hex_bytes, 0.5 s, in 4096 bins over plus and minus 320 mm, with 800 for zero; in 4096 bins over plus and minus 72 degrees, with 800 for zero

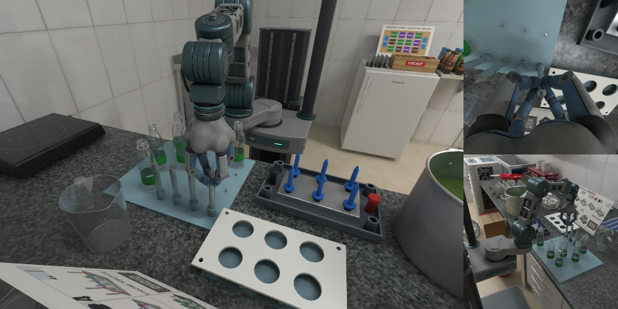R -45 348 436, 0 100 0, 55 0 -83, 9, tips 0 -12 156, 14 0 157, 0 16 156, -14 0 157. Base. Camera 484, 1 55 84, 100 -1 0

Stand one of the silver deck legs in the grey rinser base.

9DF9A472C804804813FFF80080B7F97E98007EB8007F07EE8178007ED800800800
